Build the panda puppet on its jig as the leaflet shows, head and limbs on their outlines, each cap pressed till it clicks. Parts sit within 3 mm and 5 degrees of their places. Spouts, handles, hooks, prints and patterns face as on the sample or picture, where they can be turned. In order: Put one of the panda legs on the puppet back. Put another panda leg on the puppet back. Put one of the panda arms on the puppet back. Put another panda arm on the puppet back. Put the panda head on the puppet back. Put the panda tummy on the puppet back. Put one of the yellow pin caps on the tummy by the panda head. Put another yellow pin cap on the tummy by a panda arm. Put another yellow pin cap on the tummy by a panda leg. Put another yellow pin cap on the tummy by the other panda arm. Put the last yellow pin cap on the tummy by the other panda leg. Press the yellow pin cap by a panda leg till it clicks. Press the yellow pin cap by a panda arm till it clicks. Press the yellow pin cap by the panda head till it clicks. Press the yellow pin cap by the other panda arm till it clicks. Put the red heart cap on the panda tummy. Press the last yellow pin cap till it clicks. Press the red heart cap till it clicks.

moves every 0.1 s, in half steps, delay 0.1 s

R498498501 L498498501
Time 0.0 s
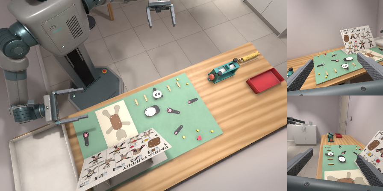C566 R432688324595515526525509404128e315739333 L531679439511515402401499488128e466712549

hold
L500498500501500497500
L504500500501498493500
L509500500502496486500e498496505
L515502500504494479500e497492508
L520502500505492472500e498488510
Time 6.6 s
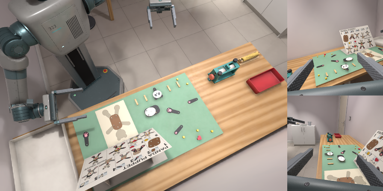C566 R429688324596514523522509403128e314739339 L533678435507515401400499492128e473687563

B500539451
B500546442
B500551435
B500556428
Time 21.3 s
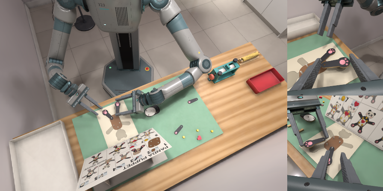C566 R439728324566565461449500414031e356731410 L460736332414551498498500600084e585704386

hold
hold
hold
hold
hold
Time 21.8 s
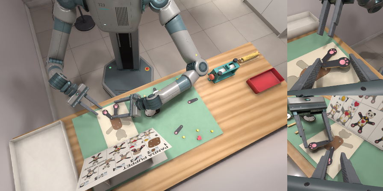C566 R439728324566565461449500414031e356731410 L459737330415553501501500600084e582703384

hold
L500500500
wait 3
L503498503
L505498502
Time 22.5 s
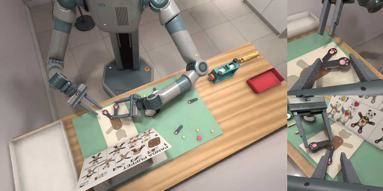C566 R439727324566565461449500414031e356731410 L459737330415553501501500600084e582704384

L505500502
L503504501
L501510502
L499516503
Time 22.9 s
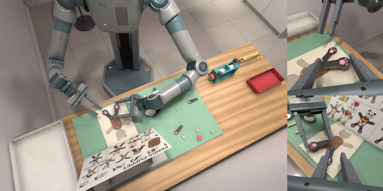C566 R439727324566565461449500414031e356731410 L460738330415553501501500600084e582704384

L499520503
L499520503
L499516503499498498500
L499508503499498498511
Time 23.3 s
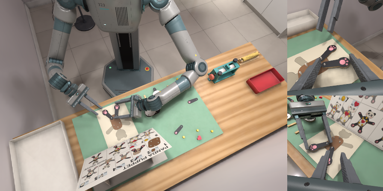C566 R439727324566565461449500414031e356731410 L460741330415553501501499600084e581706385

hold
hold
hold
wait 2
L501478502
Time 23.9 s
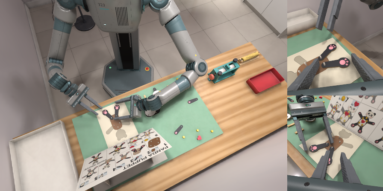C566 R439727324566565461449500414031e356731410 L460742330415553500500500600095e581706385

L502458499
L513440490499498494500
L531438482500494485460
L566444476501484478460e542426486
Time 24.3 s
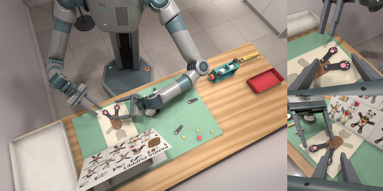C566 R439727324566565461449500414031e356731410 L462734329417556499499500600087e583700383

L598454479502476475460
L624470483502468479480
L634484487502466484500
L636498486501464488500
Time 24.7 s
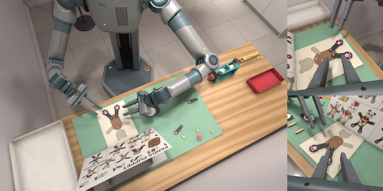C566 R439727324566565461449500414031e356731410 L480728325426566487483500598037e596689387

L634504482502464490500
L634510476501464493500
L634512472502466495500
L633514465502466495500
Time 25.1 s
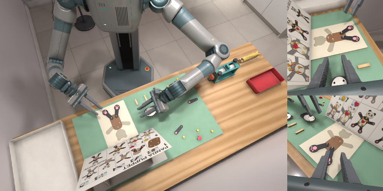C566 R439727324566565461449500414031e356731410 L503730321433570473462500593037e608683400

L631516460502466495500e541468550
L627518455502468495500
L625518452502468495500
L626520449503468497500
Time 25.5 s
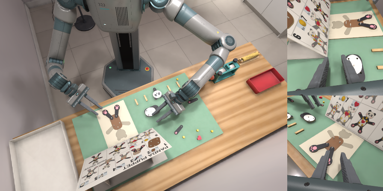C566 R439727324566565461449500414031e356731410 L526733313442572462445500584037e615678408

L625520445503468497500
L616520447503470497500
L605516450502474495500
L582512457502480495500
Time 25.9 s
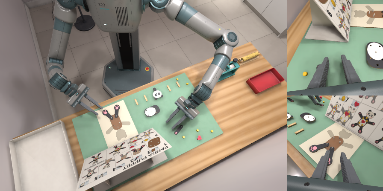C566 R439727324566565461449500414031e356731410 L546736304450573454432499573037e617677411

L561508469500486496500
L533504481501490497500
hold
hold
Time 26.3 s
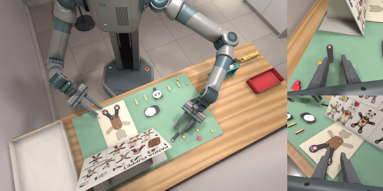C566 R440727324566565461449500414031e356731410 L554738300454575451427500568037e617677411

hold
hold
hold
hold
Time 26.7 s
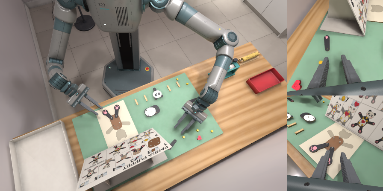C566 R439727324566565461449500414031e356731410 L554738300455575451427500568037e617677411

L497496503
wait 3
L491488489497502503500
L482478473493502505500
L470470446489502509500
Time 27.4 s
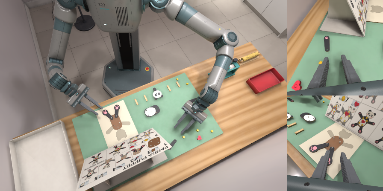C566 R439727324566565461449500414031e356731410 L553737298453573451427500568037e616678410

L459472426486500513500
L452488416483500516500
L456506419482500514500
L466520436485500511500
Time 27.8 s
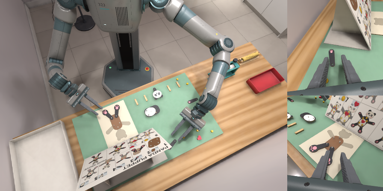C566 R439728324566565461449500414031e356731410 L546734285447565445428500569037e610683402

L475520454490500507500
L485512476493500505500
hold
L497500499
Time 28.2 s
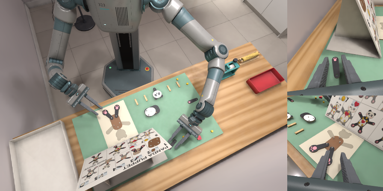C566 R439727324566565461449500414031e356731410 L543737279445560442428500569037e605688399

hold
hold
hold
L499506503
L499516503
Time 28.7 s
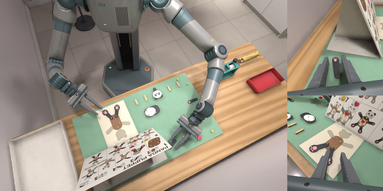C566 R439727324566565461449500414031e356731410 L543738279445560442428500569037e605688399

L499524503
L498524501
L500518500
L498510501
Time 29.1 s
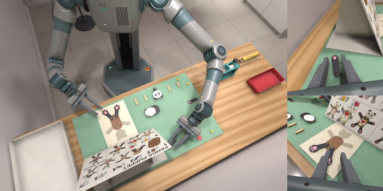C566 R439727324566565461449500414031e356731410 L543742279445560442428500569037e604690399

L499504503
hold
L499498503500500500463
hold
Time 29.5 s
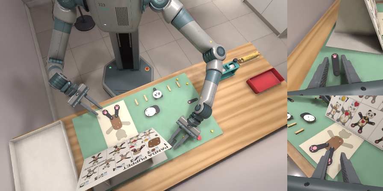C566 R439727324566565461449500414031e356731410 L543743279445560442428500569037e604691399

hold
hold
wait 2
L497476503
L498456505
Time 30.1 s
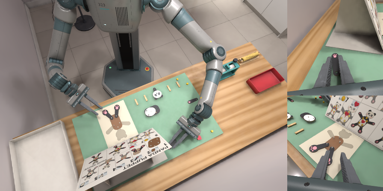C566 R439727324566565461449500414031e356731410 L543743278445560442428500569020e604691399

L499438522501500497500
L498432545503502497500
L487426575503504497500
L470424596505506496500e548442544
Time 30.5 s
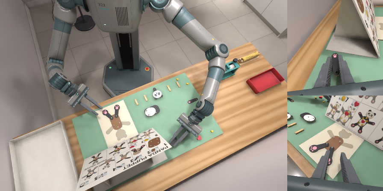C566 R439727324566565461449500414031e356731410 L543733283446561443428500569020e610684402

L447426602507504495500
L423432597508504494500
L399446584508500494500
L385458570508498494500
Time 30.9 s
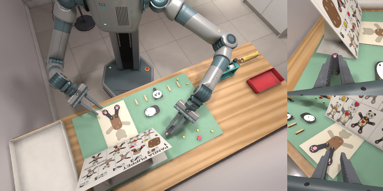C566 R439727325566565461449500414031e356731410 L534722299447565446429500570020e615676407

L372472556507498495500
L366482544505496496500
L361494533503496497500
L361502522503494497500
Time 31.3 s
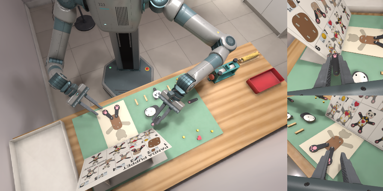C566 R439727324566565461449500414031e356731410 L513717308450568447428500569020e608680398

L359512512502494499500e411548412
L359520503
L362528495498496501500
L364536490497496503500
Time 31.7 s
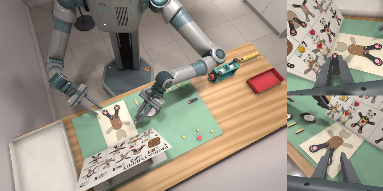C566 R439728324566565461449500414031e356731410 L489720310452569446426500567020e593688384

L367544482493496505500
L373552475492496506500e392568458
L386556469490498507500
L401556469489498509500
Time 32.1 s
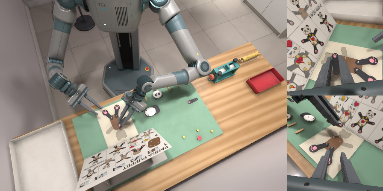C566 R439727324566565461449500414031e356731410 L467728306452567443424500565020e574700376

L424548472489500509500
L447538479
L470522487493500505500
hold
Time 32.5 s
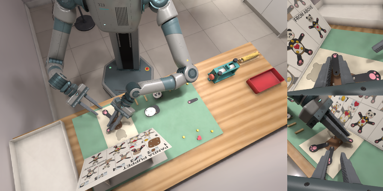C566 R439727324566565461449500414031e356731410 L454736301449561440424500565020e565707376

L497502499498500501500
hold
hold
hold
hold
